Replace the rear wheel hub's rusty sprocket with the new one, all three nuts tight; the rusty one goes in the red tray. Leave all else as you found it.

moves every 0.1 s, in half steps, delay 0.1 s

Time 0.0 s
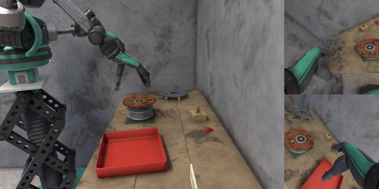C519 R487553434500600499595501532096t515488623i521606624m504606625r487607622l472604602e409444411 L459532525499600499406499467096t515512623i521394624m504394625r487393622l472396602e402495595

hold
B500497496
B499490487
B497480474
B495470461
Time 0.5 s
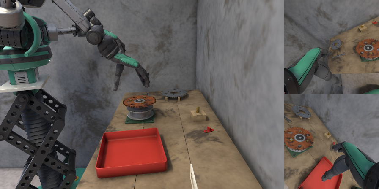C519 R485553428500600499596501529096t515488623i521606624m504606625r487607622l472604602e406444406 L460532519500600499404499470096t515512623i521394624m504394625r487393622l472396602e406495589

B493462450
B492456442
B491453437
B491453436
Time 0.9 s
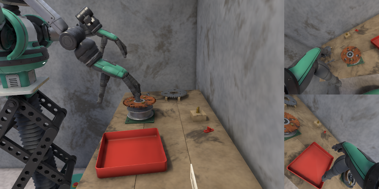C519 R475554389499600499599501514096t515488623i521606624m504606625r487607622l472604602e393444382 L464532483499600500401499486096t515512623i521394624m504394625r487393622l472396602e422495563

B491454438
B492458443
B493464451
B495472462
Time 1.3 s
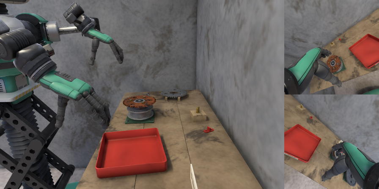C519 R457554353500600500600500498096t515488623i521606624m504606625r487607622l472604602e375444359 L462532448499600500400499502096t515512623i521394624m504394625r487393622l472396602e433495534

B497481474
B499491488
hold
hold
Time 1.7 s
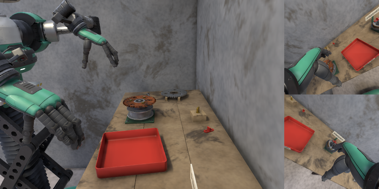C519 R450554344500600500600500493096t515488623i521606624m504606625r487607622l472604602e369444353 L460532438499600500400499507096t515512623i521394624m504394625r487393622l472396602e435495525

L501500506
hold
hold
hold
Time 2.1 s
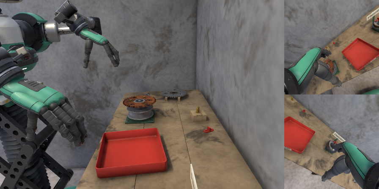C519 R451554345499600500600501493096t515488623i521606624m504606625r487607622l472604602e369444354 L460532439499600500400499507096t515512623i521394624m504394625r487393622l472396602e435495525

hold
hold
hold
Li499500500m500505500r500501500
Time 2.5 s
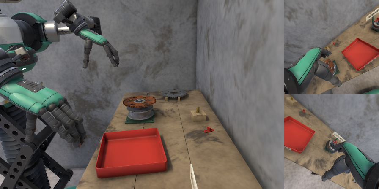C519 R451553345499600499600501493096t515488623i521606624m504606625r487607622l472604602e369444354 L460532439499600500400499507096t515512623i521394624m504394625r487393622l472396602e435495525

Li497500500m500529496r500518501l500505503
Li496500500m501553477r501548490l503533506
Li495500500m502552460r502562461l507560489
Lm502531456r502544449l507557460
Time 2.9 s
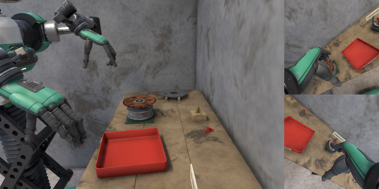C519 R451554344499600500600501493096t515488623i521606624m504606625r487607622l472604602e369444354 L460532438499600500400499507077t515512623i517395624m505446603r488443609l476431608e435495525

Lm501511471l502529455
Lr501502481l500505470
Ll500499489
Lr500500495l501500496
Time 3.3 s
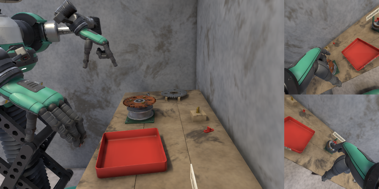C519 R451554344499600500600501493096t515488623i521606624m504606625r487607622l472604602e369444354 L460532439499600500400499507072t515512623i515395624m506457575r490460568l478461562e435495525

Lr500500498l501500498
R500500502500502500500 Lt500497501i500508502
R502498508505508503500 L500498500t500492502i500514502
R505496513510518508500 Lt500489501i500516497
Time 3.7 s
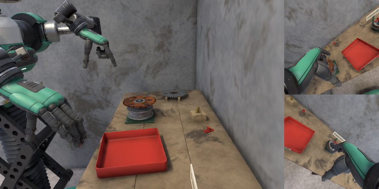C519 R451554345499600500600501492096t515488623i521606624m504606625r487607622l472604602e370444354 L460532439499600500400499507068t515511623i515399625m506457574r490460566l479461560e435495525

R507496515512522510500 L500496500t500488500i500512493
R504498509510516506500e515494513 Lt500491498i500510486
Re502500500 Lt500491493i501511486
Lt500488486i501511490
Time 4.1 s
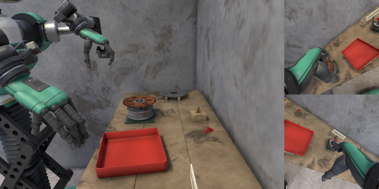C519 R452553347495600507598507480096t515488623i521606624m504606625r487607622l472604602e374442358 L460531439499600500400499507041t516495622i515420612m506457574r490460566l479461560e435495525

Lt500489485i501510496
R500500500 Lt501489489i501506499
Lt501490495i501505500
Lt501490498i500505500
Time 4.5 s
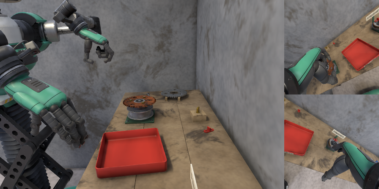C519 R451553347495600507598506480096t515488623i521606624m504606625r487607622l472604602e374442358 L460531438499600500400499507024t516482608i517430608m506457574r490460566l479461560e435495525

Lt500496499i500501499
Lt500497498i501506497m500500498r500500498l500500498
Lt500504500i500502500m500499500r500500499l500500499
Lt501499500i500501501
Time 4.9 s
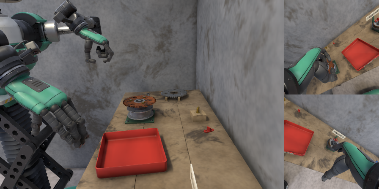C519 R452553347495600507598506480096t515488623i521606624m504606625r487607622l472604602e374442358 L460531438499600500400499507015t517476606i518435606m506457573r490460565l479461559e435495525

Lt500498500i500501500m500500501
R500498498 Lt500499500i500499500r500500501l500500501
R499496494498498500500 Lt500498500i500501500
R495492489496494501500 Lt501494498i501505498m500500499r500500499l501500499
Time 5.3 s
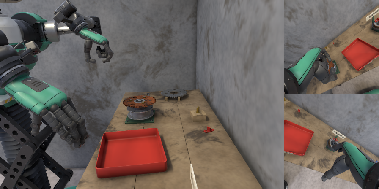C519 R452553347495600507598506481096t515488623i521606624m504606625r487607622l472604602e373442358 L460531439499600500400499507014t517475606i518434607m506457574r490460566l478461559e435495525

R492488481494490499500 Lt500499500i500500501m500500501r500499500l501500500
R488484474492486500500 Lt500499501m500500501r500500501
R483480469489484498500 Lt500501501i499497501r500500501l500500501
R480478464487480499500
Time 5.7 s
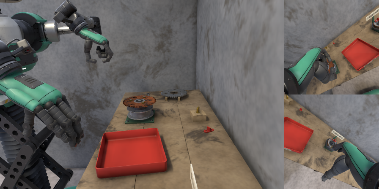C519 R449550342495600501599505489096t515488623i521606624m504606625r487607622l472604602e368442355 L460531438499600500400499507011t517472607i518434608m506457575r490460566l479461560e435495525

R477478460485476499500
R474478457484470500500
R470480455482466500500e443520476
R465484454482464500500e443524476
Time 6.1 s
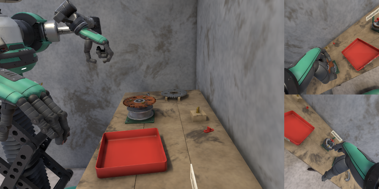C519 R444546333497599489600504509096t515488623i521606624m504606625r487607622l472604602e357446350 L460531438499600500400499507012t517472606i517434608m506457575r490460566l479461560e435495525

R464488457482460500500e443530474
R467492460479454498500e440540470
R468500466479448496500e442548468
R471506472479442496500
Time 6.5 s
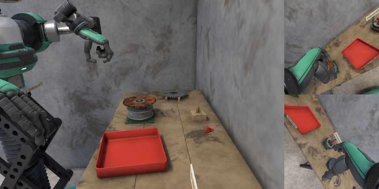C519 R438544324504597475592506539096t515488623i521606624m504606625r487607622l472604602e345453344 L460531439499600500400499507012t517472606i517434608m506457575r490460566l479461560e435495525

R477510478476438495500
R485516487476432493500
R493520497475428489500e467576470
R504520507474422485500e477582470
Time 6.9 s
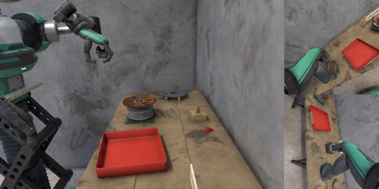C519 R435547321523591466565511575096t515488623i521606624m504606625r487607622l472604602e336467338 L460531438499600500400499507012t517472606i517434608m506457575r490460566l479461560e435495525

R514520517474418483500e490580472
R524518525471414480500e503574475
R534516535470410476500e515574476
R541510546469406472500e528570479
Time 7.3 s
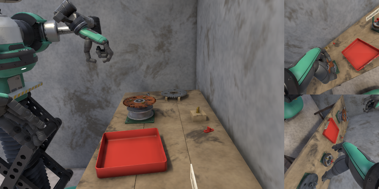C519 R441550326555579473514523596096t515488623i521606624m504606625r487607622l472604602e336483332 L460531438499600500400499507012t517472606i517434608m506457575r490460566l479461560e435495525

R549500553469404470500e537562482
R550492559466404467500e544556484
R553482562466402465500e552544486
R549478565466402465500e555534490
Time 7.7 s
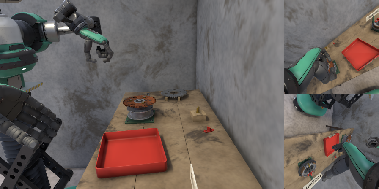C519 R452549339579561504460547579096t515488623i521606624m504606625r487607622l472604602e344494329 L460531438499600500400499507012t517472606i517434608m506457575r490460566l479461560e435495525

R545470564466404465500e558524493
R540466561466406465500
R535458558468408464500
R528456553468410468500e560500501
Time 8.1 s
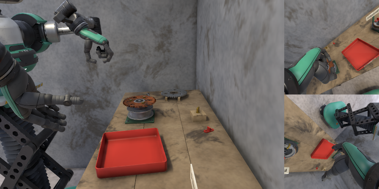C519 R460541353576547545438573528096t515488623i521606624m504606625r487607622l472604602e356498328 L460531438499600500400499507012t517472606i517434608m506457575r490460566l479461560e435496525

R521454547469414470500
R517452539469420472500
R509456533470426476500e544468507 Le502502500
R508454525471432480500e539454508 Le502500500
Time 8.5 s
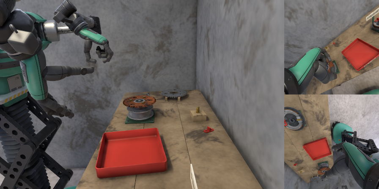C519 R463533362551547572451585480096t515488623i521606624m504606625r487607622l472604602e366497329 L460531439499600500400499506012t517472606i517434608m506457575r490460566l479461560e435495525

R502448518469430482500e535450509
R497444513467428483500e533456511
R498444509472442486500e525456511
R495468507480456492500e516470509
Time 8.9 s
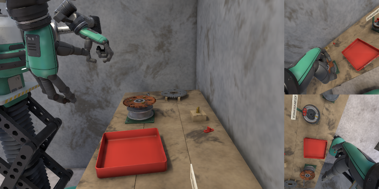C519 R462524365523558578476581447096t515488623i521606624m504606625r487607622l472604602e372488331 L460531439499600500400499507012t517472606i517434608m506457575r490460566l479461560e435494525

R495466503482464494500
R494474501487472497500
R496478499489478496500
R498484500491484498500
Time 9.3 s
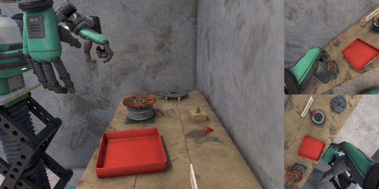C519 R460519365508565575492576435096t515488623i521606624m504606625r487607622l472604602e375484332 L460531438499600500400499507012t517472606i517434608m506457575r490460566l479461560e435494525

R498490500
hold
R500500500500498500500
R500500500
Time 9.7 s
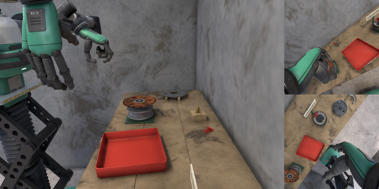C519 R460518365506567574495574433096t515488623i521606624m504606625r487607622l472604602e375484333 L460531439499600500400499507012t517472606i517434608m506457575r490460566l479461560e435494525

R500500500500500500500
hold
R500504500 L500502500e502516498
R500514500e504522499 L500512500e503544495
R500528500e507548496 L500528500e507570492
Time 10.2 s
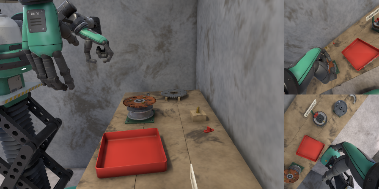C519 R460519365506567574495574433096t515488623i521606624m504606625r487607622l472604602e376485333 L460532439499600500400499506012t517472606i517434608m506457575r490460566l479461560e435498525

R502542500e509566496 L500544500e508586490
R502554500e509574496 L502554500e508596490
R502556500e507572496 L502554500e508590490
R500552500e507568496 L500552500500500500500e508582490
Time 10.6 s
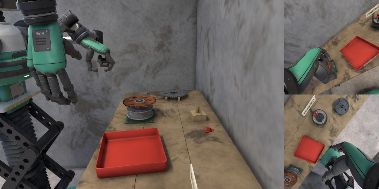C519 R460529365506567574494574433096t515488623i521606624m504606625r487607622l472604602e377499332 L460543439499600500400499506012t517472606i517434608m506457575r490460566l479461560e437516523

R498546500500500500500e507564496 L498546500e508576490
R498542500e507558496 L500542500e508572490
R500542500e507556496 L500542500e508568490
R500542500e507556496 L500542500e508568490
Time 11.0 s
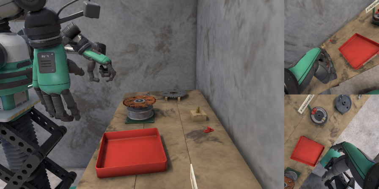C519 R460539365506567574494574433096t515488623i521606624m504606625r487607622l472604602e378512331 L460552439499600500400499506012t517472606i517434608m506457575r490460566l479461560e438531521

R500540500e507554496 L500540500e510566488
R500540500e507556496 L500540500e510570488
R498540500e507558496 L498542500e510568488
R498538500e507558496 L498540500e513554493
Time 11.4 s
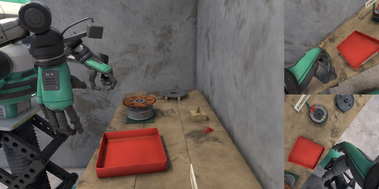C519 R460548365506567574494574433096t515488623i521606624m504606625r487607622l472604602e379523330 L460561439499600500400499506012t517472606i517434608m506457575r490460566l479461560e440545518

R498534500e508556498 L498536500e518538498
R498526500e512556497 L498526500e522528497
R498512500e510542500 Le516514499
hold
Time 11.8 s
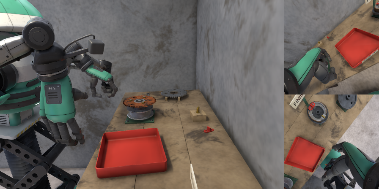C519 R460553365506567574494574433096t515488623i521606624m504606625r487607622l472604602e381534330 L460567439499600500400499506012t517472606i517434608m506457575r490460566l479461560e444552518

hold
R497500503
hold
L500502500
